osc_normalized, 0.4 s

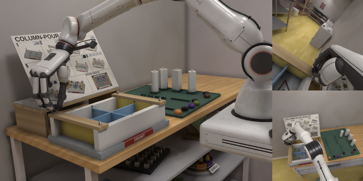R 653 365 139, -1 3 -100, 3 100 3, 20, tips 21 42 177, 34 85 178, 9 82 178, -14 61 79, -31 60 72. Base. Camera -218 1007 426, 60 -77 -23, -79 -61 -4

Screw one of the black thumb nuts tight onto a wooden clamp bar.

[0.003, -0.001, 0.016, 0.000, 0.000, 0.000, 0.92, -0.006, -0.050, 0.019, 0.008, 0.024, 0.008, 0.002, 0.021, 0.009, 0.000, 0.000, 0.000, 0.000, 0.000, 0.000, 0.000, 0.000, 0.000]
